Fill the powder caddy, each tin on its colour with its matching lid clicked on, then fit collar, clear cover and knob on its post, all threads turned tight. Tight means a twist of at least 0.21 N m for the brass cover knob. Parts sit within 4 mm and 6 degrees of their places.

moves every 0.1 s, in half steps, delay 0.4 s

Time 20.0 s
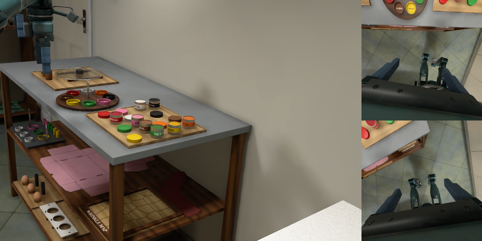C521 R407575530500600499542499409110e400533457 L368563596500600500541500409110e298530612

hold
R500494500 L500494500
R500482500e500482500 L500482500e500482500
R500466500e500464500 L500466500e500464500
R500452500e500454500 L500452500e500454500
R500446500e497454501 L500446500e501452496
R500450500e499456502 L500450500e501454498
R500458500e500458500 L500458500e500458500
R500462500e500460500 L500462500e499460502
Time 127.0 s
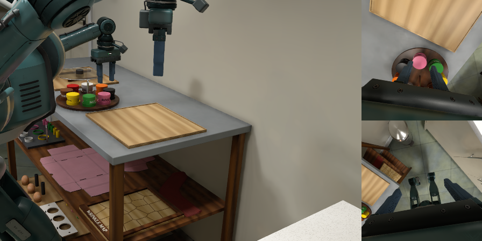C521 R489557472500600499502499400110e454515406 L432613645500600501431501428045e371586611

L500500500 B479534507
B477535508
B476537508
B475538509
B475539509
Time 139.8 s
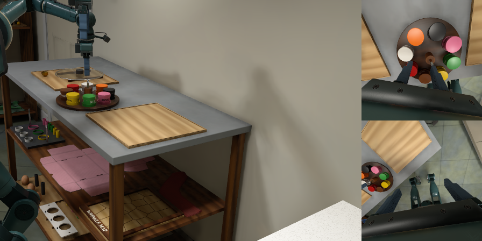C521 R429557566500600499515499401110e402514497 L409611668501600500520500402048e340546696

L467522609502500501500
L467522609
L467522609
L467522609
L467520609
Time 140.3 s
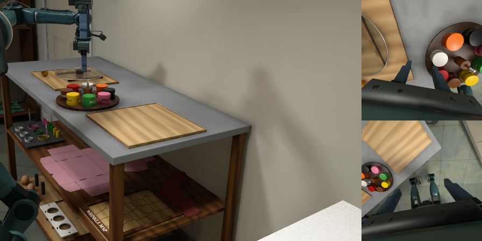C521 R429557566500600499515499401110e402514497 L399615699501600499520499402052e323566700

L467520609
L467520609
L468520601
L472516590e529456503
L479510567e532464502
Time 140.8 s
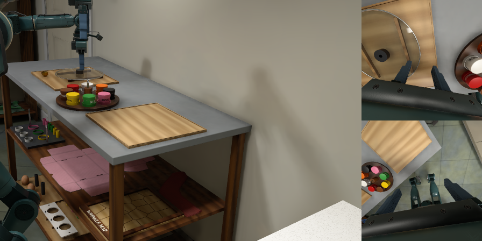C521 R429557566500600499515499401110e402514497 L391620724501600499520499402052e320571699

L488506545e524476499
L495502524e514492502
L498502510502500501500
hold
hold
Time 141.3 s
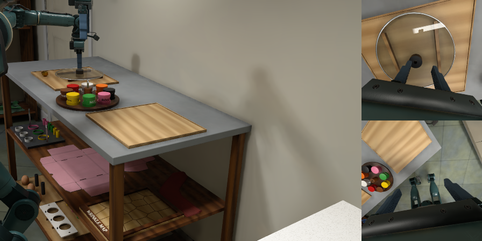C521 R429557566500600499515499401110e402515497 L384625747501600499520499402052e326563700

hold
hold
hold
L500508500
L500518500
L500526500
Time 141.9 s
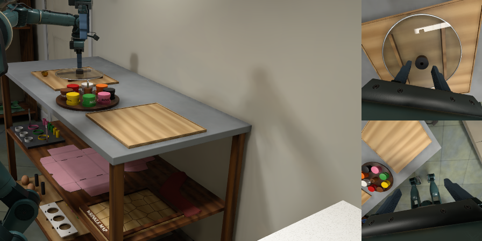C521 R429557566500600499515499401110e402514497 L383625750500600500520500402052e328562700

L503528499
L501524498
L500518500
L500512500
L500506500
L500502500
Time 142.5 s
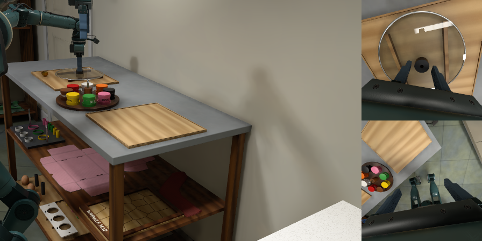C521 R429557566500600499515499401110e402514497 L384631750500600500520500402052e329562700

L500500500500500500474
hold
hold
hold
hold
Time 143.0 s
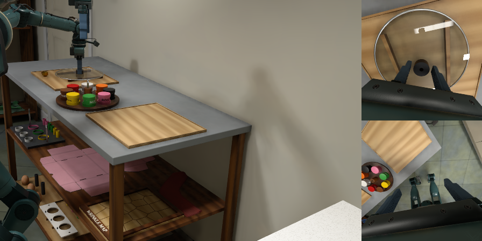C521 R429557566500600499515499401110e402514497 L383633750500600500520500402052e330562700

hold
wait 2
L503478493
L507456477
L517448447500498500500
L527452418500496500500
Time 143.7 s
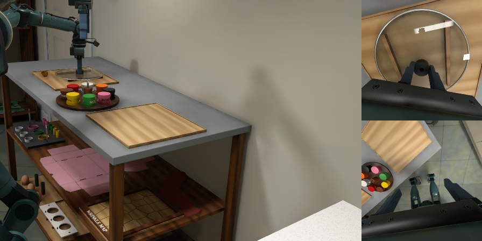C521 R429557566500600499515499401110e402514497 L383633750500600500520500402035e330562700

L531460401500496500500
L531468396500496500500
L532474394498494499500
L533476392
L533476392498496499500
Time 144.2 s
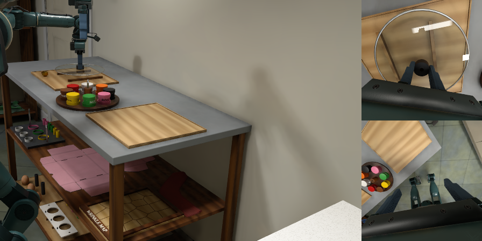C521 R429557566500600499515499401110e402514497 L387624740500600500521500402035e323566700

L533476392498496499500
L533474392497496501500
L533474392497496501500
L532476394498496499500e540442497
L531476392498496499500e542438493
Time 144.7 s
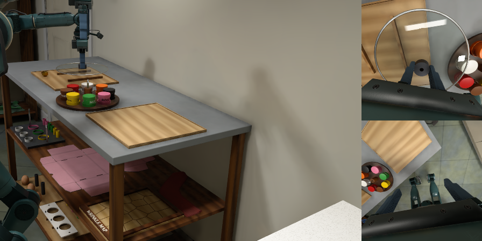C521 R429557566500600499515499401110e402514497 L395616713500600501525501403035e321569700

L532476390497496501500e552434489
L533476392497494501500
L532478399
L528482408498496499500
L520492428
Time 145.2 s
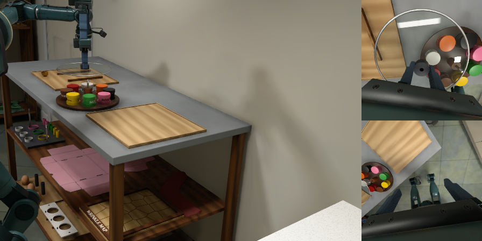C521 R429557566500600499515499401110e402514497 L403610685501600501529501404035e329555699

L515498452
L508504475
hold
L501504498
hold
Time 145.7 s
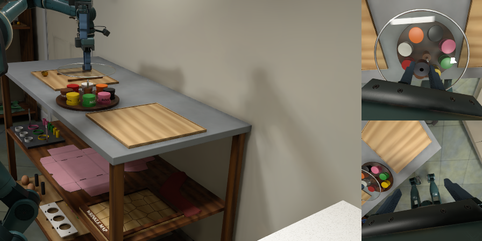C521 R429557566500600499515499401110e402514497 L411605660500600500533500406035e345539693

L500502500
hold
hold
hold
hold
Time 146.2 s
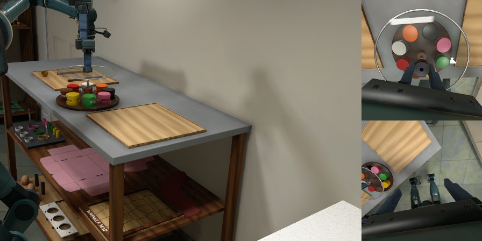C521 R429557566500600499515499401110e402514497 L412606658500600500533500406035e346538693

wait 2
L500508500
L500518500
L500526500
L500524500
L500520500
L500514500
L500512500
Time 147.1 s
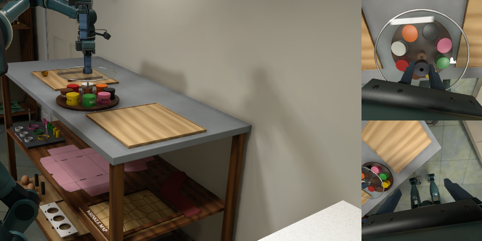C521 R429557566500600499515499401110e402514497 L412609658500600500533500406035e347539693

L500510500
L500510500
L500508500
hold
hold
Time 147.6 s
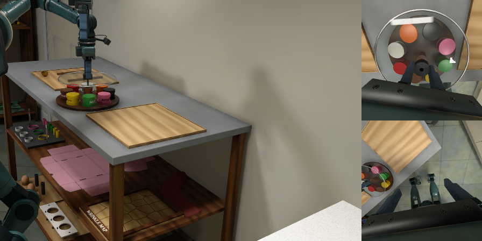C521 R429557566500600499515499401110e402514497 L412614658500600500533500406035e348540693

hold
L500516500
L500534500
L498538499e510514502
L498528499e508512501
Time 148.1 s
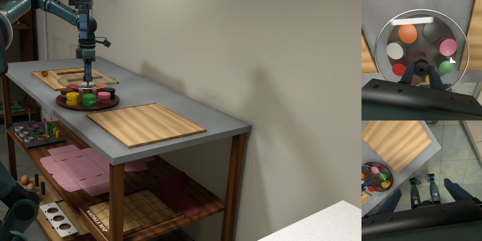C521 R429557566500600499515499401110e402514497 L412616658500600500533500406035e348540693

L500514500e504510501
L500504500e503502499
Le500502500
hold
L500504500500500500517
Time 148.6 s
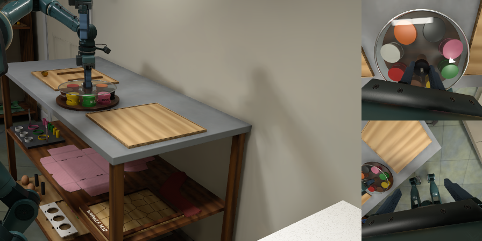C521 R429557566500600499515499401110e402514497 L412623658500600500533500406035e350543693

hold
hold
hold
L500494500
L500474500
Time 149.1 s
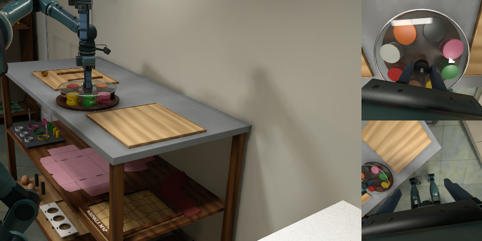C521 R429557566500600499515499401110e402515497 L412623658500600500533500406045e350543693

L499454504500498500500
L483442521500496500500
L462444545500494500497
L445468566500492500500
L436494578500492500497
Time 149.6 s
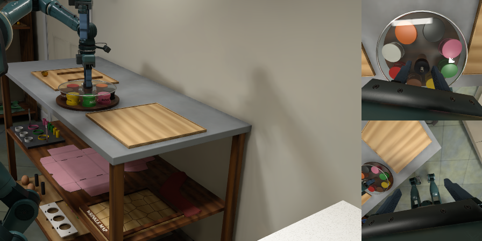C521 R429557566500600499515499401110e402515497 L412620658500600500533500406052e350542693

L432512583501490503500
L432520583501490503500
L432522583502490501500e426644492
L431522584502490501496e434630478
L429520586501490503500e438590473
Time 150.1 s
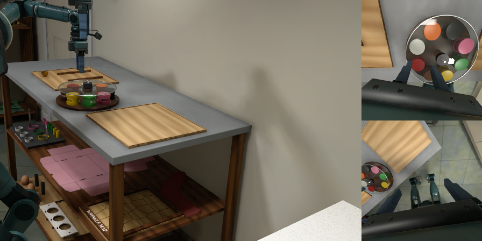C521 R429557566500600499515499401110e402515497 L398611675501600500540499408048e326559700

L430520584501490503500e441550474
L429520586501490503500e438518477
L431520586502490501500e437502479
L431518586504490501500e450506480
L431518586504490501500e461514480
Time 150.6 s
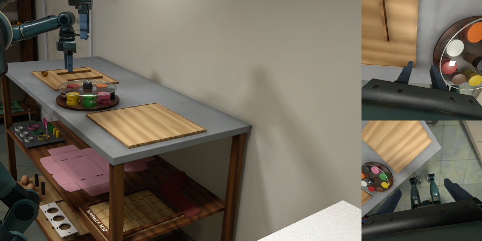C521 R429557566500600499515499401110e402515497 L382616694501600499547499411044e312585696

L431518586502490501500
L431518586501490503500
L431518584501490503500
L432518583502490501500
L437518576502490501500
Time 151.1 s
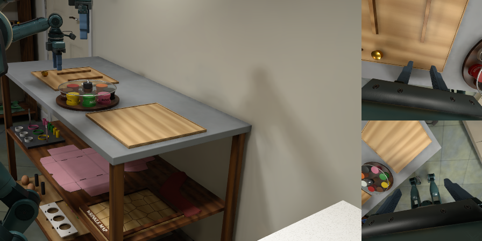C521 R429557566500600499515499401110e402515497 L364621716501600500554499416044e298590690

L444514568502492501500
L460510551502494501500e497488503
L476506533
L489504517
hold
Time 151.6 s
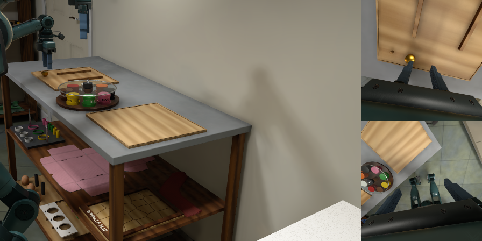C521 R429557566500600499515499401110e402515497 L347626737500600499562499421044e294592687

L499500502
hold
hold
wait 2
L502510494500502500500
L504520491500506500500
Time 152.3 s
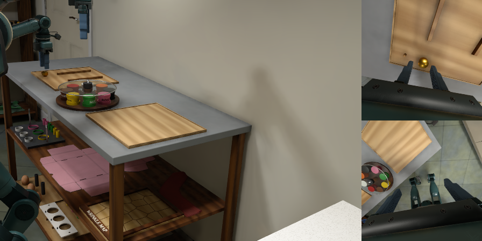C521 R429557566500600499515499401110e402515497 L342627743500600500563500422044e294590688

L503530493500508500500
L501534498500508500500
L500532500
L500524500
L500514500
L500506500
hold
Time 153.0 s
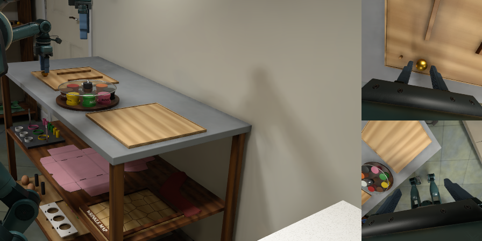C521 R429557566500600499515499401110e402515497 L343633742500600500559500419044e293592687

hold
L500500500500500500473
hold
hold
hold
hold
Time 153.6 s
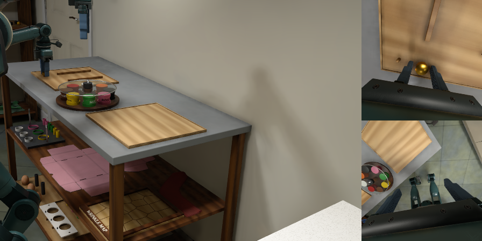C521 R429557566500600499515499401110e402515497 L343636742500600500559500419044e293593686

hold
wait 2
L500482500
L501464498
L508452490500496500500
L517450479500490500500
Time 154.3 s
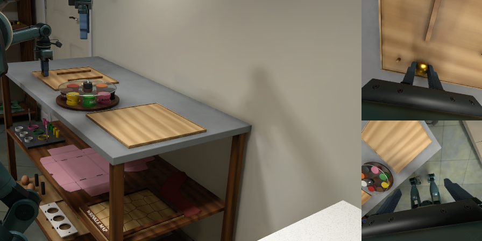C521 R429557566500600499515499401110e402515497 L343636742500600500559500419029e293593686

L536456459500480500500
L553466439500470500500e507500503
L560476427500464500500e509500504
L561480423498462499500
L563482424498462499500
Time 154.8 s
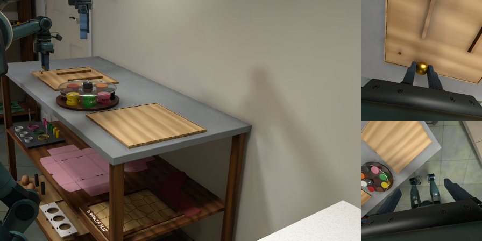C521 R429557566500600499515499401110e402515497 L346625737500600500565500424029e294592687

L563482424500462500500e519480516
L563482424500462500500e518468520
L563482424498462499500e526470521
L563482424499462497500e537474521
L563482424499462497500e539470522
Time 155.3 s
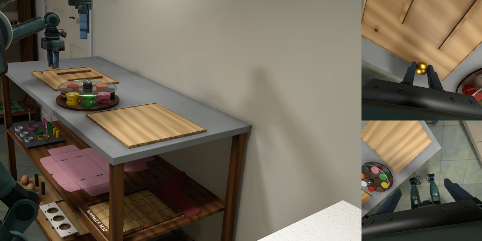C521 R429557566500600499515499401110e402514497 L362620718500600501586501449029e298591689

L563482424498462499500
L563482424498462499500
L563482424498462499500
L563482424499462497500
L565482425501462498500
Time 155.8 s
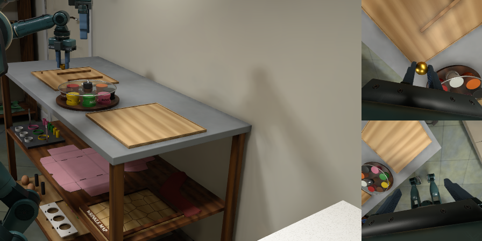C521 R429557566500600499515499401110e402514497 L377616700500600501598500478029e304584694

L565482425501462498500
L563482424498462499500
L563482424498462499500
L561482428498462499500
L557484433499466497500
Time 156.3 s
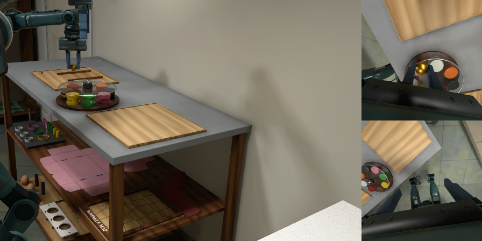C521 R429557566500600499515499401110e402515497 L393611680499600501599500512029e320569700

L545486447499472497500
L532492463498482499500
L518498481498490499500
L507502494
hold
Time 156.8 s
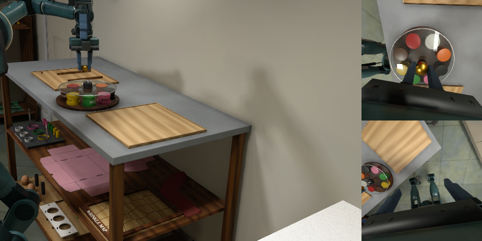C521 R429557566500600499515499401110e402515497 L409607662500600500590500543029e341549697

L499502502
L500502500
hold
hold
hold
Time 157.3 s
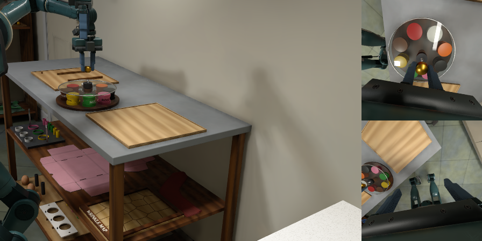C521 R429557566500600499515499401110e402515497 L412607658500600500587500549029e346545695

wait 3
L500510500
L500520500
L500526500
L500526500
L500522500
L500516500
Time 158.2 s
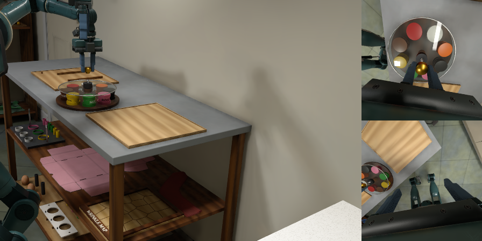C521 R429557566500600499515499401110e402515497 L412608658500600500587500549029e346545695

L500512500e503494497
L500512500
L500512500
L499514502
L500510500
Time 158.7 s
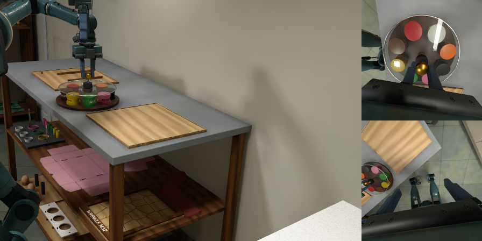C521 R429557566500600499515499401110e402515497 L412614658500600500587500549029e347546695

hold
hold
L500504500502544501500
L500504500500588500500
L500506500500608500500
L500506500500610500500
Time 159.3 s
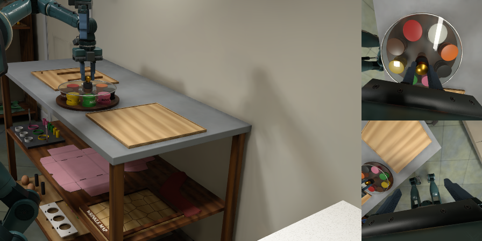C521 R429557566500600499515499401110e402515497 L412616658500600500587500549029e348546695

L500506500500608500500
L500506500500610500500
L500506500500610500500
L500506500500610500500
L500506500500610500500
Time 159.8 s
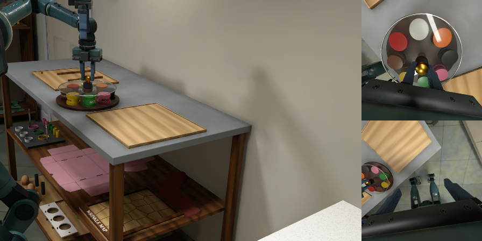C521 R429557566500600499515499401110e402515497 L412617658500600500596500473029e348546695

L500506500500610500500
L500506500500610500500
L500506500499610502500
L500506500499610502500
L500506500500610500500
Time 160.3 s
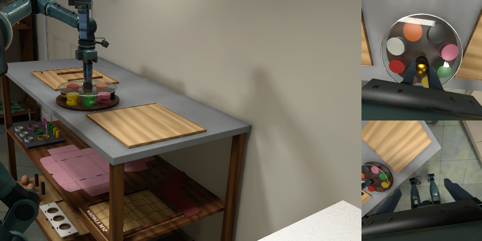C521 R429557566500600499515499401110e402515497 L412617658500600500541500409029e348546695

L500506500500610500500
L500506500500610500500
L500506500500610500500
L500506500499610502500
L500506500499610502500e503492497
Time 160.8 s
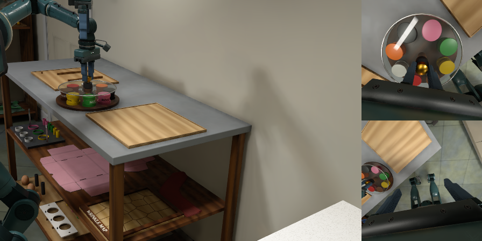C521 R429557566500600499515499401110e402515497 L412617658500600500446500416029e348546695

L500506500500610500500
L500506500500610500500
L500506500500610500500
L500506500500610500500
L500506500500610500500
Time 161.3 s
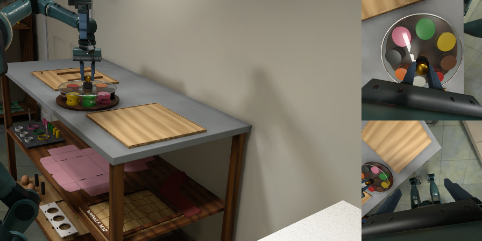C521 R429557566500600499515499401110e402515497 L412617658500600500400500497029e348546695

L500506500500610500500
L500506500500610500500
L500506500502610501500
L500506500502602501500
L500506500500566500500
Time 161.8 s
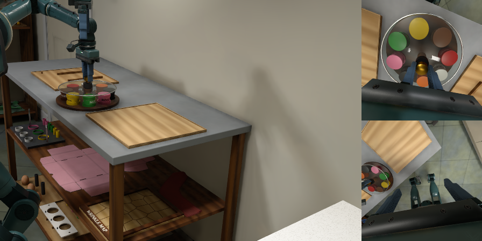C521 R429557566500600499515499401110e402515497 L412617658500600500450500587029e348546695

L500504500500528500500
hold
hold
L500506500500500500510
L500506500500492500508
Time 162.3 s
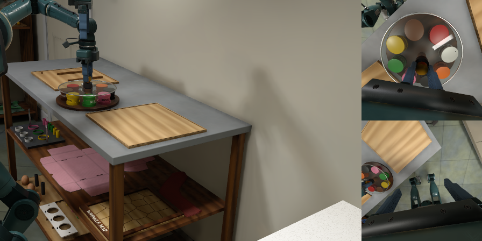C521 R429557566500600499515499401110e402515497 L412617658500600500525500597029e348546695

L500506500500456500500
L500500500500416500500
L500498500500394500500
L500500500500390500500
L500500500500390500500
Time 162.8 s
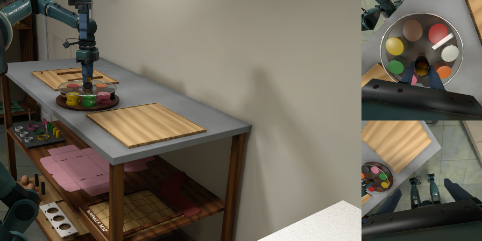C521 R429557566500600499515499401110e402515497 L412618658500600500521500598037e348546695

L500500500500390500500
L500500500500390500500
L500500500500390500500
L500500500500390500500e501496498
L500500500500390500500
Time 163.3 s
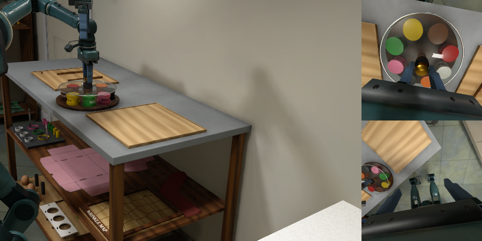C521 R429557566500600499515499401110e402515497 L412617658500600500433500574037e348543694

L500500500500390500500
L500500500500390500500
L500500500500390500500
L500500500500390500500e504492495
L500500500500390500500
